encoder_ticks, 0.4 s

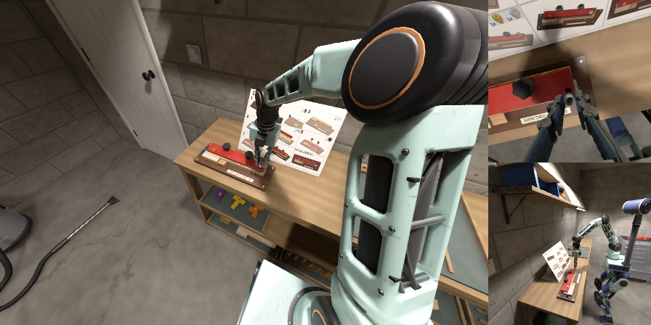R joints -27 29 14 97 -8 56 44, 429 307 97, -1 -1 -100, 0 -100 1, 21. Torso joints 326. Base. Camera -10 170 609, 59 30 -75, 45 -89 0
1740,2377,2206,3151,1955,2680,2545,21,326,0,0,2048

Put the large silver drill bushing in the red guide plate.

1740,2383,2205,3157,1955,2666,2545,10,326,0,0,2048
